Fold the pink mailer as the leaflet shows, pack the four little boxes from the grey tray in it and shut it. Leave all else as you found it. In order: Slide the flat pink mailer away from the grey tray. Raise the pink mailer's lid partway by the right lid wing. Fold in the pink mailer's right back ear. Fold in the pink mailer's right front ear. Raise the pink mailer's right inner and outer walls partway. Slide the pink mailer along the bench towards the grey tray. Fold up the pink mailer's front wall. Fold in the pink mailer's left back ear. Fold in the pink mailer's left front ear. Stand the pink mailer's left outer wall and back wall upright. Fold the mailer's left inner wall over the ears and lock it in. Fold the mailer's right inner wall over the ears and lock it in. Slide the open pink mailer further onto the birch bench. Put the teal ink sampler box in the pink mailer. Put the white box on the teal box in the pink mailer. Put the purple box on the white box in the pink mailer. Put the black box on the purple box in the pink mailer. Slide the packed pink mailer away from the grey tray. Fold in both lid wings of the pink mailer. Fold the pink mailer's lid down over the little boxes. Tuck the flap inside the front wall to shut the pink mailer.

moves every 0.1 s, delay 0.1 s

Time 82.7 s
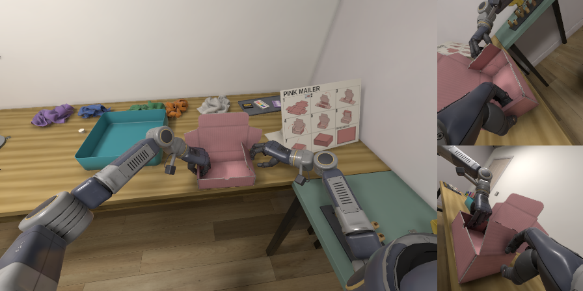C544 R536635371449581529434442548027t515523624i522559622m506571625r490540566l478539560e588625271 L480646364498599511401499486003t514467623i522450624m506449624r490456556l478458552e413597294 E490543

R486505496499489484500i505521504
R486507496499489483500i505524504
R486508496498489483500i506525504
R486509496497490482500i505525503
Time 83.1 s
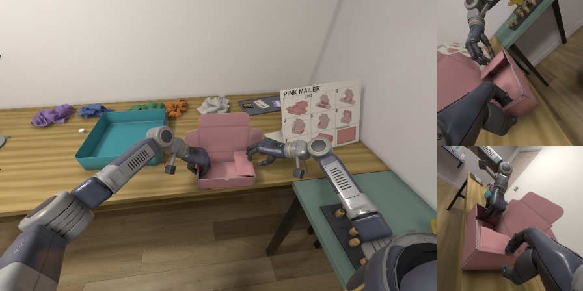C544 R534636371464590524418457539029t515523624i523563623m506571625r490540566l478539560e595617279 L480646364497599511401499486003t514467623i522450624m506448624r490456556l478458552e413597294 E490543

R494506500498492482500i499498500 Li497516491m498518489l500500499
R496505500498491483500i496488499
R497507500498490484500i497487499
R497508500498489485500i498493499e499478524
